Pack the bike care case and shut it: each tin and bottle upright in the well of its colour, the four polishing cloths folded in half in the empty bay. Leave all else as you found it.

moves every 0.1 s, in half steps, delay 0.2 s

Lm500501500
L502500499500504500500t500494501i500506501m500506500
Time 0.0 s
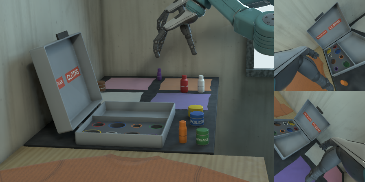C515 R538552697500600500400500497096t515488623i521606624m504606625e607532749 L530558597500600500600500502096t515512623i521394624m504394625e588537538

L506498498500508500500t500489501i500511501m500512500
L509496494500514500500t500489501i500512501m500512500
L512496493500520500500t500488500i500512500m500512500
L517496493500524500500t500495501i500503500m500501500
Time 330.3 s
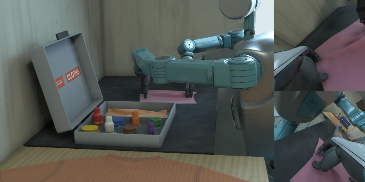C515 R558630732500600499488499401032t516526623i521572625m504574625e622577783 L507629738500600500497500400045t516478624i521421625m504415625e524582645

Rt499487501i500510500 Lt499514501i500493500m500502500
Rt500488500m500504500
Rt500489500i500502500
Lm500500501
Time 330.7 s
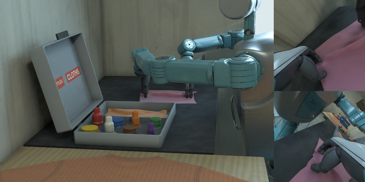C515 R557629732500600499488499401052t515515625i521582625m504582625e622577783 L507630738500600500497500400049t515483624i521421625m504418625e524582645

Rt500493499
R500500500
hold
Rt500506501i500497500m500498500 L500502500
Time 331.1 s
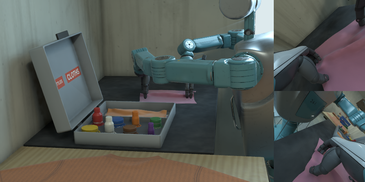C515 R558629732500600500488500401061t515507624i521583625m504582625e622577783 L507629738500600500497500400055t515488624i521418625m504418625e524582645

Rt501515500i500492499m500496499 Lt500497500i500501500m500501500
Rt501522499i500488499m500494499 Lt500492500i500504501m500502500
Rt501517498m500494499 L500504500t500498501i500501501m500501500
Rt500493501i500507501m500504501 Lt500493500i500504500m500503500
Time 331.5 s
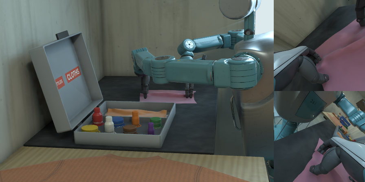C515 R558629732500600499488499401044t516518624i521575625m504578624e622577784 L507629738500600500497500400052t515486624i521419625m504419625e524582645

Rt499487501 Lt499500500i500502500m500502500
Lt500499500m500501500
Rt500493500 Lt500494499i500505499m500504499
L500500500500500500500t501488498i500509499m500506499
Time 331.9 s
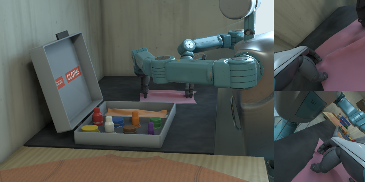C515 R558629732500600499488499401053t515514624i521581626m504582625e622577783 L507629738500600500497500400047t515482624i521422625m504419625e524582645

Rt500499500 Lt501486497i500509498m500507499
Lt501489498i500508499m500506500
Lt500492499i500506499m500505500
Li500505500m500504500
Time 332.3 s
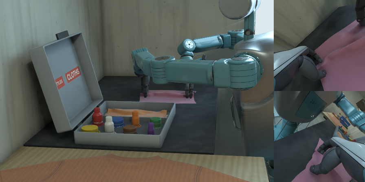C515 R557629732500600499488499401055t515511624i521582626m504582625e622577783 L507630738500600500497500400026t516469622i521432624m504426624e523582645

Lt499511503i500494502m500501501
Lt499518503i500488502m500494501
Lt499509502i500496501m500501501
L500502500
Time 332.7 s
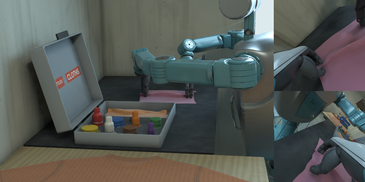C515 R558629732500600499488499401055t515511624i521582626m504582625e622577783 L507629738500600500497500400032t515475624i521429625m504428625e524582645

Lt500496500i500504500
Lt500496500i500501500m500501500
Lt501490498i500504499m500503499
Lt501485496i500508498m500505498
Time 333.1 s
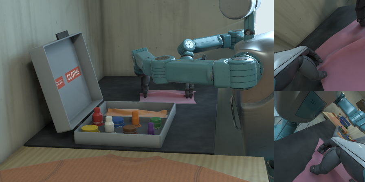C515 R558629732500600499488499401055t515512624i521582626m504582625e622577784 L507629738500600501497500400031t515476625i521430625m504428626e524582645

Lt501485496i500509498m500506498
Lt501490497i500507498m500505499
Lt500494499i500505499m500504500
hold
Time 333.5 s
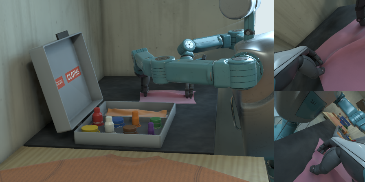C515 R558629732500600499488499401055t515512624i521582626m504582625e622577783 L507630738500600500497500400009t516460621i521439623m504434624e523582645

Lt500500501i500501501
Lt500503501i500499501
Lt499504502i500498501
Lt499506502i500497501m500500501
hold
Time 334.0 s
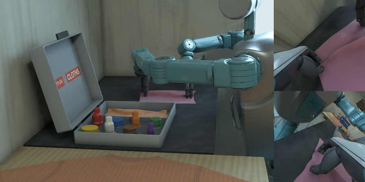C515 R558629732500600499488499401055t515512624i521582626m504582625e622577783 L507630738500600500497500400007t516460622i521440624m504436624e523582645

hold
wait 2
Lt500497500i500502500m500501500
Lt501496499i500503499
Lt501491497i500506498m500503499
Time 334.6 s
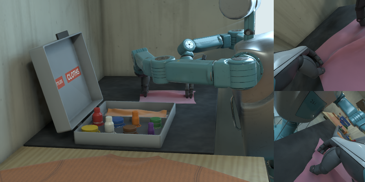C515 R558629732500600499488499401055t515512624i521582626m504582625e622577783 L507630738500600500497500400012t515464623i521438625m504437625e523582645

Lt501489497i500507498m500505499
hold
hold
Lt500493497i499505498m500503499
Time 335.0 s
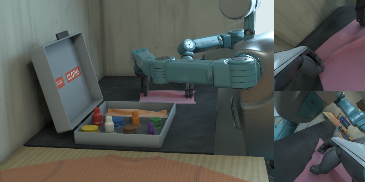C515 R558629732500600499488499401055t515512624i521582626m504582625e622577783 L507630738500600500497500400000t516457622i521443624m504440624e523582645

Li499506498
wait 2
R500502500t500502500i500499500m500499500
Rt500509499i500495499m500497499
Rt501516498i500490499m500495499
Rt501521497i500487498m500492499
R500502500t501518497i500488498m500492499
Rt501513497i500490498m500492499
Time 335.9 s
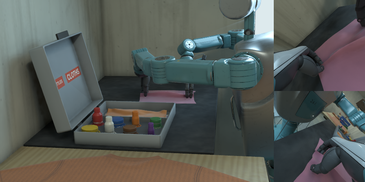C515 R558630732500600499488499401040t516522623i521575625m504578625e622577783 L507630738500600500497500400000t516457622i521443624m504441624e524582645

Rt500504500i500495500m500494500
Rt500499501
Rt499495502i500502501m500499501
Rt499490502i500506501m500503500
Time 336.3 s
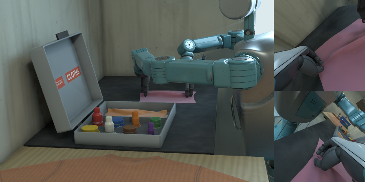C515 R558630732500600499488499401016t516536621i521564623m504569624e622577783 L507630738500600500497500400000t516457622i521443624m504441624e524582645

Rt499487503i500508502m500504501
Ri500507501m500504501
Rt500491501i500506501
Rt500492500i500505500
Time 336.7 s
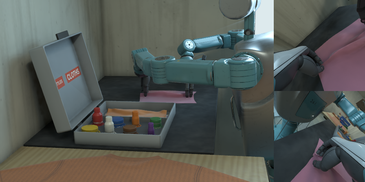C515 R557630732500600499488499401029t515527624i521569625m504572625e622577783 L507630738500600500497500400000t516457622i521443624m504441624e524582645

Rt500492500i500501500
Rt500497501i500498500m500498500
Rt500507500i500496500
Rt501515498i500492499m500496499
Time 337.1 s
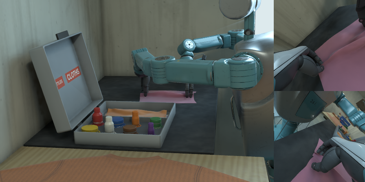C515 R557630732500600499488499401039t515520624i521574625m504573625e622577783 L507630738500600500497500400000t516457622i521443624m504441624e524582645

Rt502522495i500489497m500494498
Ri500490497m500494498
Rt501509498i500494499
Rt499501500i500499500m500498500
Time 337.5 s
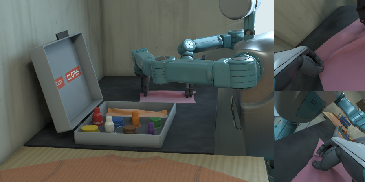C515 R557630732500600500488500401015t516536622i521564623m504568624e622577783 L507630738500600500497500400000t516457622i521443624m504441624e523582645

Rt499497502i500501501m500499501
Rt499498501i500500501m500498501
hold
Rt500498501i500500501
Rt500497501
Rt500496502i500502501
hold
Rt499497501
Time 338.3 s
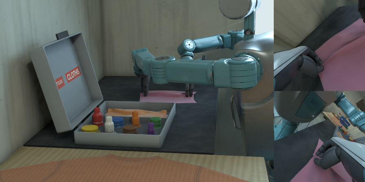C515 R558630732500600499488499401012t516535623i521561624m504564624e622577783 L507630738500600500497500400000t516457622i521443624m504441624e524582645

Rm500500501
Rt500501500i500499500m500499500
Rt500506498i500497499m500497499
Rt501512497i500493498m500495499
Rt501510497i500494498m500496499
Rt501510497i500493498m500496499
Rm500496499
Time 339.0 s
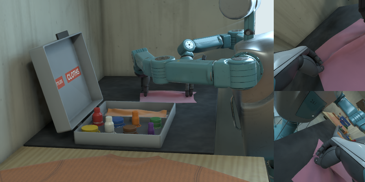C515 R558630732500600499488499401003t516541622i521558624m504560624e622577783 L507630738500600500497500400000t516457622i521443624m504441624e524582645

Rt501510496i499492498m500495499
R500502500t501511495i499492497
Rt501512495i499491497m500495498
hold
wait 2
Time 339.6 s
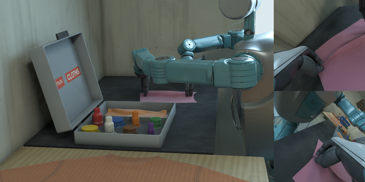C515 R558629732500600499488499401001t516541622i520557624m504558624e622577784 L507630738500600500497500400000t516457622i521443624m504441624e524582645

R500500500i500491497 L500498500
R500494500 L500492500
R500490500 L498488501
R500490500t501512496m500497499 L500488500
R500492500 L500492500
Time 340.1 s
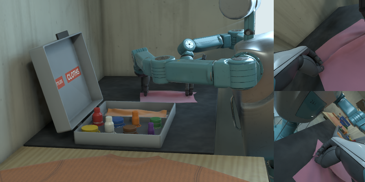C515 R558629732500600499488499401000t516543622i521556624m504556623e622577784 L507629738500600500497500400000t516457622i521443624m504441624e523581645

Ri500492497
Ri499491497m500497500
Rt501512495
Ri499490496
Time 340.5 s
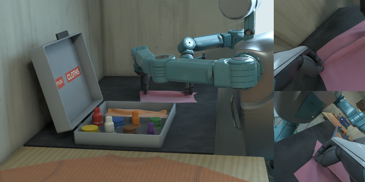C515 R558627732500600499488499401000t516544622i520556624m504554624e622576784 L507627738500600500497500400000t516457622i521443624m504441624e523581645

R498494501 L500494500
R498486501m501497499 L502486499
R500478500i500490496 L503478501
R500474500 L500474500
R500468500 L500468500
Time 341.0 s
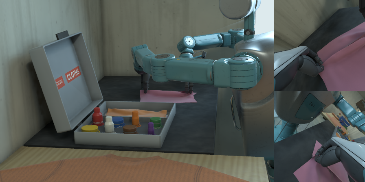C515 R557625732500600499488499401000t516544622i521556624m504554624e622575783 L507625738500600500497500400000t516457622i521443624m504441624e523580645

R499464498t501513495 L499464498
R499458496 L500458496
R497452493 L500452494
R496450489502500499500i499489496e487474499 L498450490e498464494
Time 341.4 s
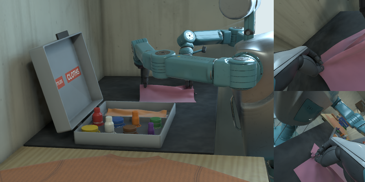C515 R557617732500600499488499401000t516544622i521556624m505554624e622573783 L507617738500600500497500400000t516457622i521443624m504441624e523576645

R494448485e487472494 L496448489e498456494
R494448485 L494448485e496462491
R493450483 L493450483499502498500e498472490
R489454478 L489454478
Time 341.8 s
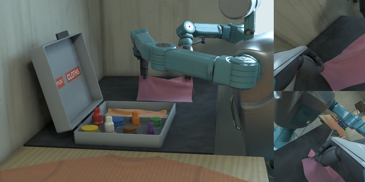C515 R556606729500600500488500401000t516544622i521556625m505554624e619568782 L507606735500600500497500400000t516457622i521443624m504441624e523568643

R484458472500502500500 L483458474
R478466466500504500500 L477466470500502500500
R472476462498504501500 L474476467
R467484460498504501500 L469484465500502500500
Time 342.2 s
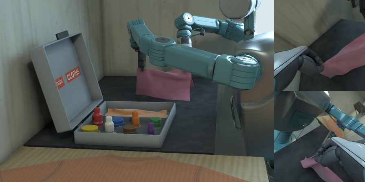C515 R553597723500600500487500401000t516544622i521556625m505554624e614564780 L503597730500600500496500400000t516457622i521443624m504441624e521564640

R466490458500504500500e460480481 L468488463500504500500
R466492458500506500500 L467490461500504500500
R468492459500506500500 L467492461
R467492460 L468494463498502501500
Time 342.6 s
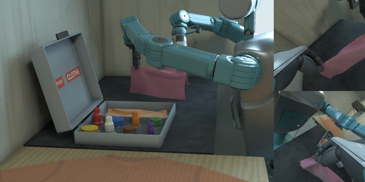C515 R546594714500600500483500401000t516544622i521556625m505554624e605560776 L497594722500600500493500400000t516457622i521443624m504441624e518563634

R466492458500504500500 L467494461498504501500
R466496458500506500500 L467496461500504500500
R468498457e466486475 L467498461
R468502457499504503500e468486474 L468502463500502500500
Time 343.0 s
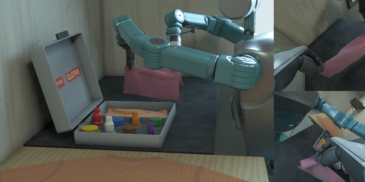C515 R539592705501600500480500402000t516544622i521556625m505554624e596558771 L490592714500600500491500400000t516457622i521443624m504441624e516564629

R468504459499504503500 L471504464500504500500
R473504464500504500500 L471504466
R474504467500504500500 L474504472500502500500
R477504470 L479504474
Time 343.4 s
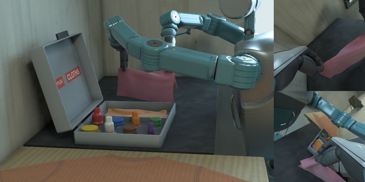C515 R532593697500600500477500403000t516544622i521556625m505554624e589556765 L483593706500600500489500401000t516457622i521443624m504441624e514565625

R481504475500502500500 L483504479498502501500
R486502482500502500500 L486502482
R490502487 L488500487
R494502491499502503500 L494500491
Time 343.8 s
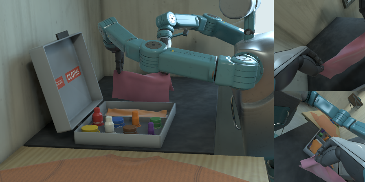C515 R528594691501600500475500403000t516544622i521556625m505554624e584556761 L479594701500600500488500401000t516457622i521443624m504441624e513565623

hold
R500500500500500500500
hold
hold
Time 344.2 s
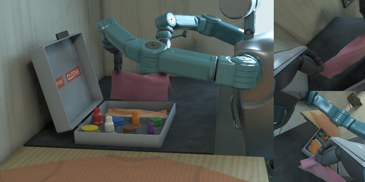C515 R527594690500600500475500403000t516544622i521556625m505554624e584556760 L478594700500600499488499401000t516457622i521443624m504441624e513565622

hold
hold
hold
hold
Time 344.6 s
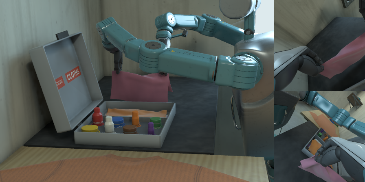C515 R527594690500600500475500403000t516544622i521556625m505554624e584556760 L478594700500600499488499401000t516457622i521443624m504441624e513565622

hold
hold
hold
R499504492 L497506493
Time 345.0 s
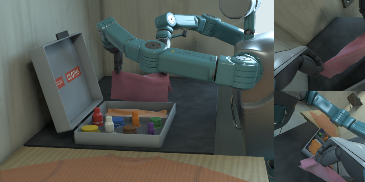C515 R527594690500600500475500403000t516544622i521556625m505554624e584556760 L478594700500600499488499401000t516457622i521443624m504441624e513565622

R497508482 L496510484502500499500
R494512474e488494486 L494514474
R493514471 L494516468
R492518464 L491518462
R492520458 L490520459e491510456
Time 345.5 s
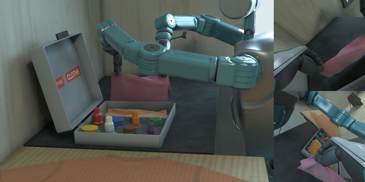C515 R526596686500600500475500403000t516544622i521556625m505554624e581555758 L478596696500600500488500401000t516457622i521443624m504441624e510568616

R493522455 L492522458
R494522457 L492522458500502500500
R492522458 L492522458
R490520459 L489522457
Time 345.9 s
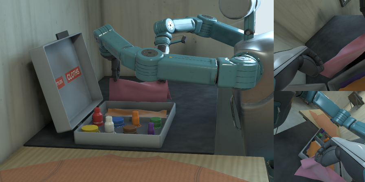C515 R525600677500600500475500403000t516544622i521556625m505554624e576556752 L476600687500600500488500401000t516457622i521443624m504441624e509571607

R491520456 L489520457
R492522458e478502468 L492522458
R492522458e480500467 L492522458
R492520458 L492522458
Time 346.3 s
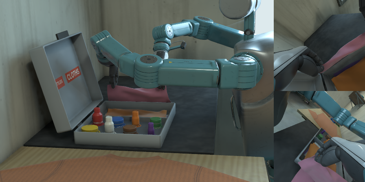C515 R523605668500600500475500403000t516544622i521556625m505554624e571557746 L474605678500600500487500401000t516457622i521443624m504441624e508575598

R492522458 L492522458
R490522459 L489522457
R489522457 L489522457
R491522456 L492522458
